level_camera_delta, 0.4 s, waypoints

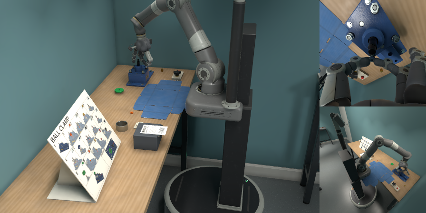R -96 847 2255, 12 99 8, -54 0 84, 7, tips 0 -18 158, 30 105 171, 0 12 160, -30 110 169. Base. Camera 953, 0 45 89, 100 1 0

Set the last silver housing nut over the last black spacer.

R503507501500500500493t500503498i500500500m500497498r500505496 B500500500
